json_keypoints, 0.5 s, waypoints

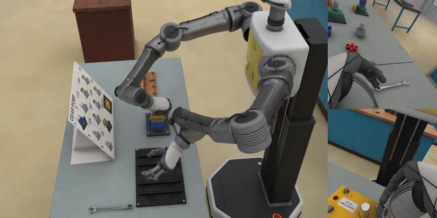R 529 42 113, 1 -34 -94, -100 -8 2, 0, tips 18 40 122, 19 62 124, 7 48 69, -11 46 62. L 597 383 157, 76 -27 -59, -18 -96 21, 68, tips 12 -9 134, 26 -93 135, 7 -93 135, -11 -44 71. Base. Camera 554 1336 1279, -2 -75 -66, -100 6 -3
{"right": {"points": [527.9, 83.1, 225.6, 539.0, 42.7, 112.7, 519.0, 41.0, 113.1], "thumb": [17.9, 39.7, 122.4], "index": [19.0, 62.3, 123.7], "middle": [7.4, 48.3, 69.2], "ring": [-10.8, 46.0, 62.1]}, "left": {"points": [505.0, 415.5, 227.5, 588.5, 340.7, 166.2, 604.6, 425.0, 148.0], "thumb": [11.7, -8.7, 133.9], "index": [25.8, -92.5, 135.5], "middle": [7.3, -92.6, 135.1], "ring": [-10.7, -43.6, 71.2]}, "base": [0.0, 0.0, 0.000]}

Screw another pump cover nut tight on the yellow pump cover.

{"right": {"points": [533.4, 81.3, 228.0, 538.7, 40.1, 115.0, 518.8, 41.2, 115.4], "thumb": [17.8, 38.6, 122.5], "index": [18.8, 63.2, 123.7], "middle": [7.3, 48.2, 69.2], "ring": [-10.8, 46.2, 62.8]}, "left": {"points": [505.1, 414.7, 227.6, 588.7, 340.4, 166.1, 604.7, 424.1, 148.3], "thumb": [11.5, -8.2, 133.8], "index": [25.7, -92.6, 135.5], "middle": [7.2, -93.4, 135.1], "ring": [-10.8, -43.2, 70.6]}}
